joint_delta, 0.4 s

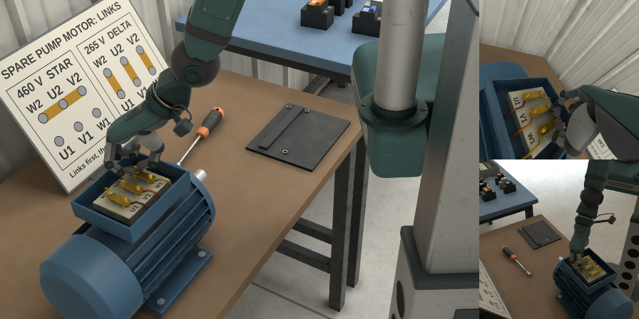R joints -89 45 111 -15 4, 57 569 203, -4 5 -100, 8 100 4, 0, tips 13 37 107, 26 53 109, 6 44 71. Torso joints 774. Base. Camera -720 336 868, 77 5 -64, 1 -100 -6

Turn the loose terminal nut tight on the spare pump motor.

R500501499500500500t509509494i494493494m500500500 B500500500
